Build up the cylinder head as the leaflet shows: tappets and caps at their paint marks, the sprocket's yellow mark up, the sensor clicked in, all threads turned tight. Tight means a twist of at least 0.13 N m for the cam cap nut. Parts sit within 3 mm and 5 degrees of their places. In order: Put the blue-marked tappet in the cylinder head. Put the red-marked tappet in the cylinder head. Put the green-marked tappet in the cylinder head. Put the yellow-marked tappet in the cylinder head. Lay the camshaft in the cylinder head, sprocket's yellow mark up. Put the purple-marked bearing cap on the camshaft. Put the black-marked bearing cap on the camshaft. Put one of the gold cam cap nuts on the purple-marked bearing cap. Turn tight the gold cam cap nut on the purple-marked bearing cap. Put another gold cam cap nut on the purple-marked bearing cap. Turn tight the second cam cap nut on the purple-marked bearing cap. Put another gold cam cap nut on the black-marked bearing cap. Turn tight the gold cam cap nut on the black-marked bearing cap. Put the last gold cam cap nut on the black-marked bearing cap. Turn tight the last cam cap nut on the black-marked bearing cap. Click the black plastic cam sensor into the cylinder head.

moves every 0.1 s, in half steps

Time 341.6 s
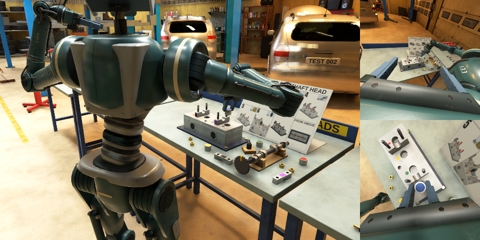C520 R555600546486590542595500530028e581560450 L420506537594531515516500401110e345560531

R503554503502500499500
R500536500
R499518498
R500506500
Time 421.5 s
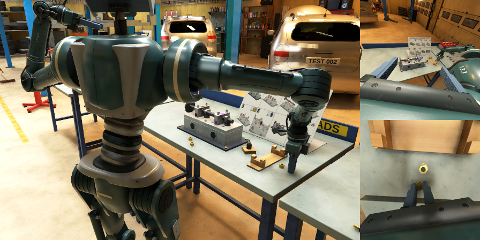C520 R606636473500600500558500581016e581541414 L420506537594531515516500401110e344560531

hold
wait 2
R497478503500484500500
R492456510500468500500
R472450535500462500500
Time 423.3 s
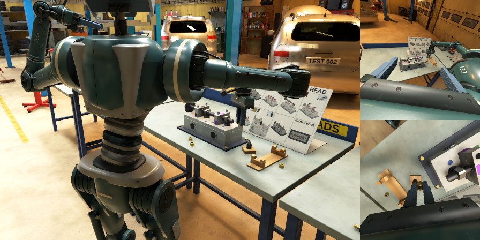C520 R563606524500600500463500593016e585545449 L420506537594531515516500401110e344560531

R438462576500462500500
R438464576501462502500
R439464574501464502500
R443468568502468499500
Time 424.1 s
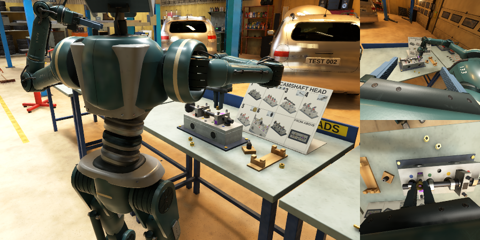C520 R543596547500600500428500569016e575544478 L420506537594531515516500401110e344560531

hold
R500502500
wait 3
R500502500
R500506500
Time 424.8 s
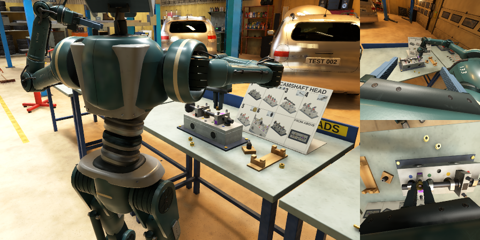C520 R543597547500600500427500569016e575544479 L420506537594531515516500401110e344560531

R502510499
R502512499
R503512501
R501510502
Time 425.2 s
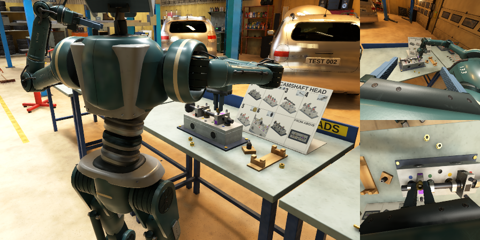C520 R544600547500600500427500569016e575545478 L420506537594531515516500401110e344560531

R501510502
R500512500
R500512500
R500512500
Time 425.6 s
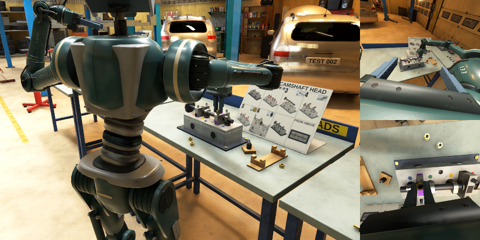C520 R544602547500600500427500569016e575546478 L420506537594531515516500401110e344560531

R500500500
hold
hold
hold
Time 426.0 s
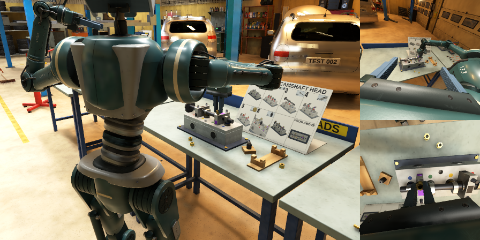C520 R544602547500600500427500569016e575546478 L420506537594531515516500401110e344560531

hold
hold
R500500500500528500500
R500500500500560500500
R500500500500586500500
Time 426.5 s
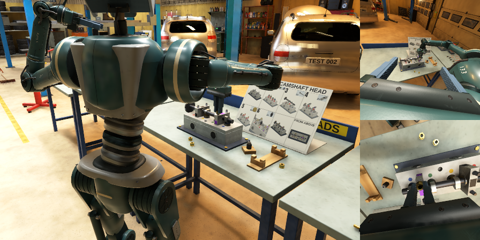C520 R544602547500600500438500579016e575547478 L420506537594531515516500401110e344560531

R500500500500602500500
R502500499500610500500
R502500499500612500500
R502500499500612500500
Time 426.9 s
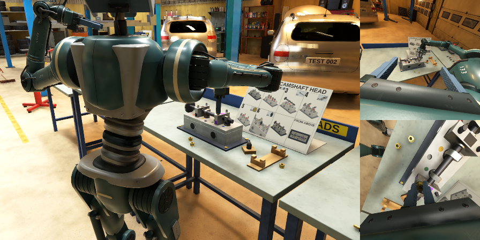C520 R544602547500600500520500598016e575548478 L420506537594531515516500401110e344560531

R502500499500612500500
R502500499500612500500
R502500499498612501500
R502500499498612501500
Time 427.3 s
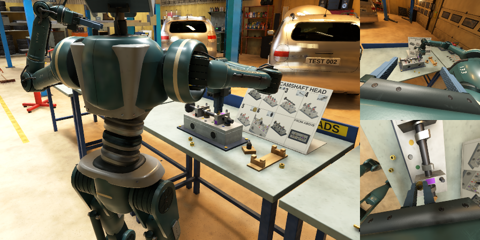C520 R544602547500600500586500551016e574550478 L420506537594531515516500401110e344560531

R499500498500612500500
R499500498499610498500
R499500498498610501500
R499500498500612500500
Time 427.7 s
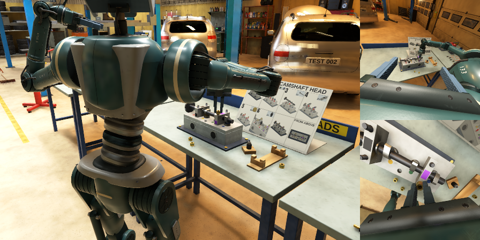C520 R544602547500600500596500471016e574552478 L420506537594531515516500401110e344560531

R499500498500612500500
R499500498498612501500
R499500498498610501500
R497500499500610500500
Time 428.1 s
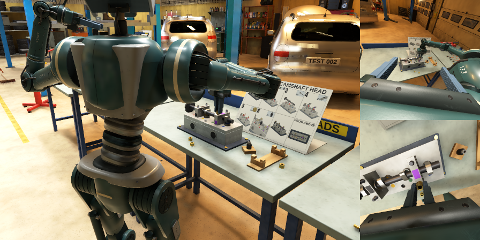C520 R544602547500600500552500415016e573554478 L420506537594531515516500401110e344560531

R498500501500612500500
R498498501500612500500e498504501
R498498501500608500500
R498498501500594500500
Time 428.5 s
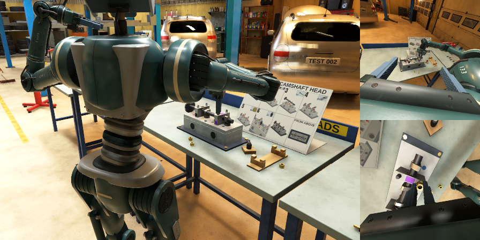C520 R544602547500600500463500407016e573556478 L420506537594531515516500401110e344560531

R498498501500574500510
R498498501500542500509
R500500500
R502502499500502500500
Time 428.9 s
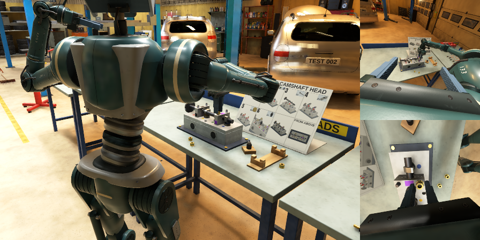C520 R543602547500600500433500426025e572557478 L420506537594531515516500401110e344560531

R502502499500494500500
R500500500500464500500
R500500500500430500500
R500500500500406500500
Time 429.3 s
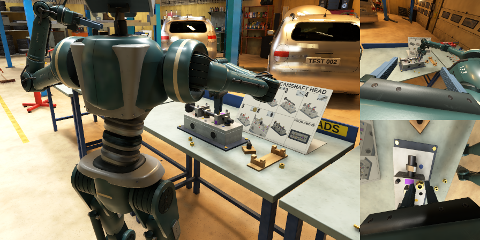C520 R544602547500600500448500415025e572557478 L420506537594531515516500401110e344560531

R500500500500394500500
R500500500500390500500
R500500500500390500500
R500500500500388500500
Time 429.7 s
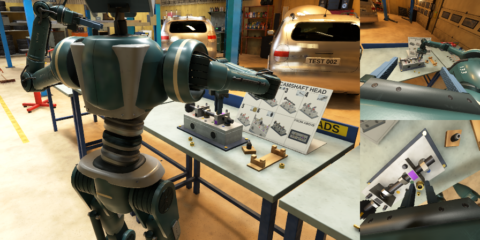C520 R544602547500600500533500406025e573554478 L420506537594531515516500401110e344560531

R500498500500388500500
R500500500500388500500
R500500500500388500500
R500500500500390500500
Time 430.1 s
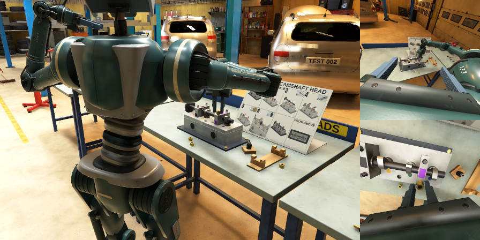C520 R544602547500600500592500462025e574552478 L420506537594531515516500401110e344560531

R500500500500390500500
R500500500500388500500
R500498500500388500500
R502500499500388500500
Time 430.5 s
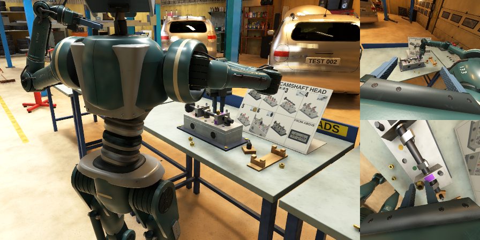C520 R544602547500600500591500542025e574550478 L420506537594531515516500401110e344560531

R502500499500388500500
R500500500498388501500
R498500501498388501500
R498500501501390502500
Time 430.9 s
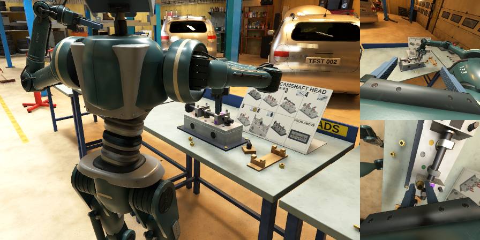C520 R544602547500600499539501592025e574549479 L420506537594531515516500401110e344560531

R500500500501390502500
R502500499500388500500
R500500500500388500500
R500500500500388500500
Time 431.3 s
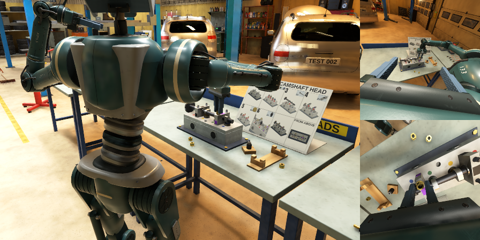C520 R544602547500600500449500586025e575547478 L420506537594531515516500401110e344560531

R500500500500390500500
R500500500500400500500
R500500500501414502500
R500500500500448500500
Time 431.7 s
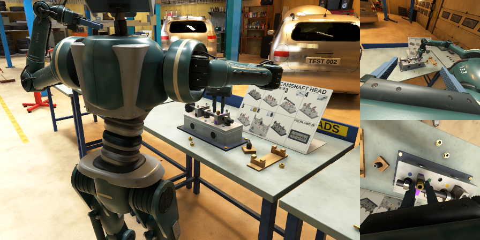C520 R544602547500600500404500529025e575546478 L420506537594531515516500401110e344560531

R500500500500482500500
hold
hold
R500500500500500500484
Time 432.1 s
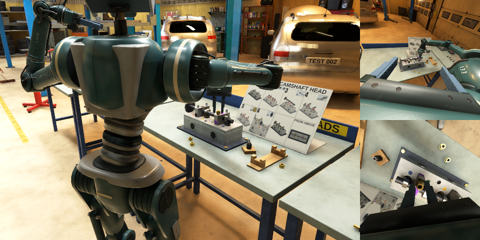C520 R544602547500600500402500521025e575546478 L420506537594531515516500401110e344560531

hold
hold
hold
R499500498500506500500
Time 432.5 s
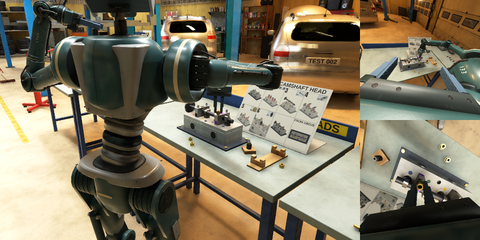C520 R544602547500600500402500521016e575546478 L420506537594531515516500401110e344560531

R499500498500536500500
R500500500500572500500
R500500500500594500500e499498503
R500500500500606500500
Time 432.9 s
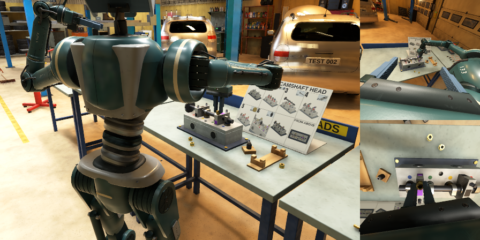C520 R544602547500600500422500562016e575546478 L420506537594531515516500401110e344560531

R500500500500610500500
R500500500500612500500
R500500500498612501500
R500500500498612501500
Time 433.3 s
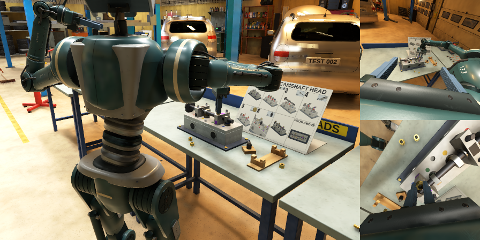C520 R544602547499600500503500600016e575548478 L420506537594531515516500401110e344560531

R500500500499612498500
R500500500499612498500
R500500500500610500500
R500500500500612500500
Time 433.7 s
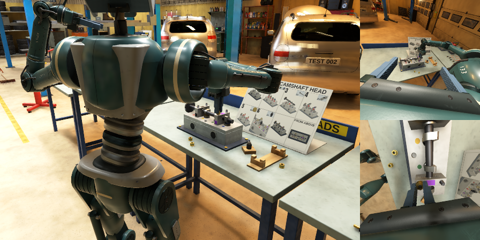C520 R544602547500600500576500565016e574549478 L420506537594531515516500401110e344560531

R500500500500612500500
R500500500500612500500
R500500500500612500500
R500498500500612500500
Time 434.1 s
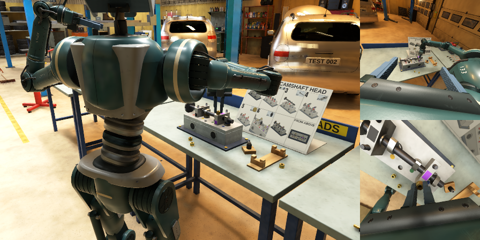C520 R544602547500600500600500497016e574551478 L420506537594531515516500401110e344560531

R500498500500610500500
R500498500500612500500
R500498500500612500500
R500498500500612500500
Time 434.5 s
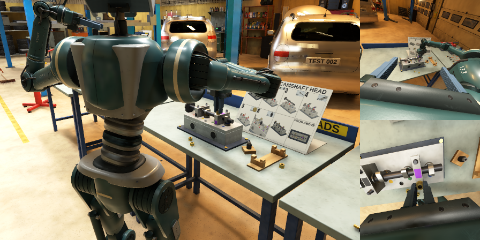C520 R544602547500600500557500418016e573554478 L420506537594531515516500401110e344560531

R500498500500612500500
R500498500500612500500
R500498500500610500500e497504503
R500498500500610500500
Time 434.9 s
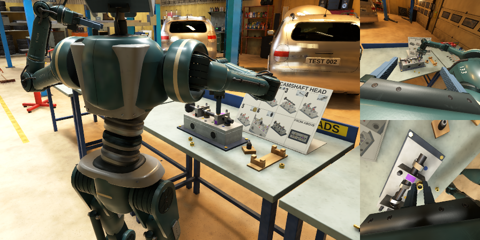C520 R544602547500600500478500403016e573556478 L420506537594531515516500401110e344560531

R500498500500602500500
R500498500500586500510
R500498500500552500509
hold
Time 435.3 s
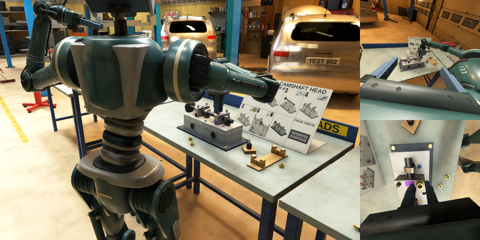C520 R544602547500600500432500426025e572557478 L420506537594531515516500401110e344560531

hold
R500502500498494501500
R500502500498464501500
R500500500500430500500
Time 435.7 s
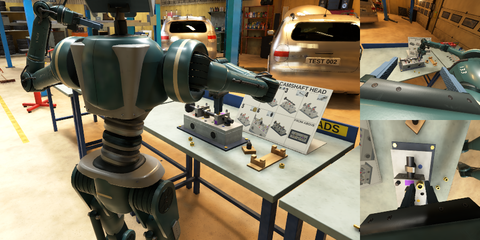C520 R544602547500600499447499415025e572557478 L420506537594531515516500401110e344560531

R500500500500406500500
R500500500500394500500
R500500500501390502500
R500500500501388502500
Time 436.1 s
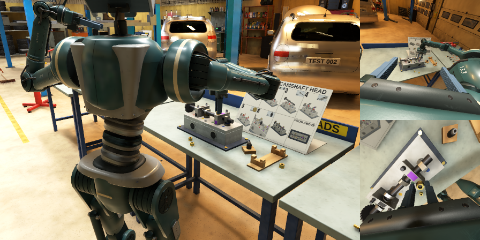C520 R544602547500600500512500401025e573555478 L420506537594531515516500401110e344560531

R500500500500388500500
R500500500500388500500
R500500500500388500500
R500500500500390500500
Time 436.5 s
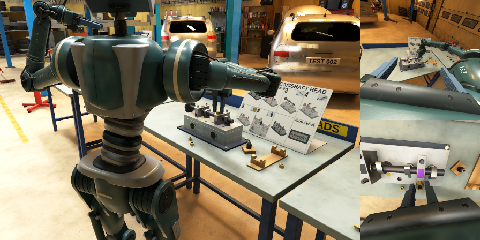C520 R544602547500600499582500443025e573553478 L420506537594531515516500401110e344560531

R500498500501390502500
R499500498501388502500
R499500498500388500500
R500500500500388500500
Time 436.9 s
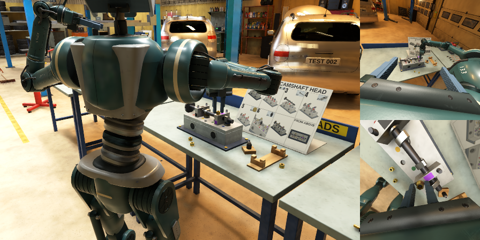C520 R544602547500600500598500522025e574551478 L420506537594531515516500401110e344560531

R501500502500388500500
R500500500501388502500
R500500500501390502500
R500500500500390500500
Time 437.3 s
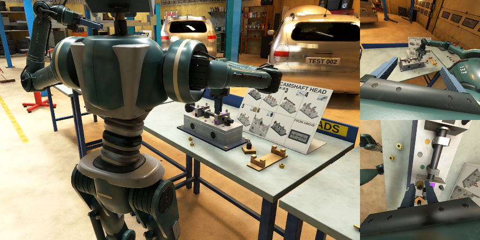C520 R544602547500600500540500592025e574549478 L420506537594531515516500401110e344560531

R500500500500388500500
R500500500500388500500
R502500499500388500500
R500500500500388500500
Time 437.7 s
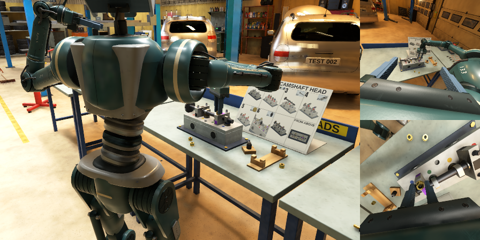C520 R544602547500600500459500591025e575548478 L420506537594531515516500401110e344560531

R500500500501390502500
R500500500501390502500
R500500500500398500500e501488502
R500500500500414500500
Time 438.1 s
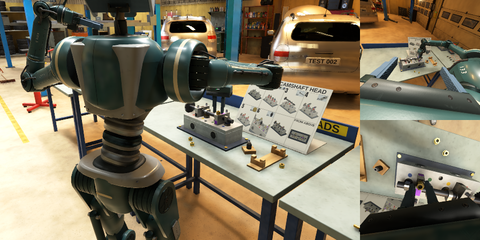C520 R544602547500600500407500536025e575546478 L420506537594531515516500401110e344560531

R500500500500450500500
R500500500500482500500
hold
hold
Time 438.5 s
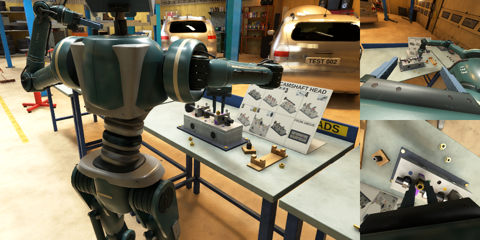C520 R544602547500600500402500522025e575545478 L420506537594531515516500401110e344560531

R500500500500500500484
hold
hold
hold
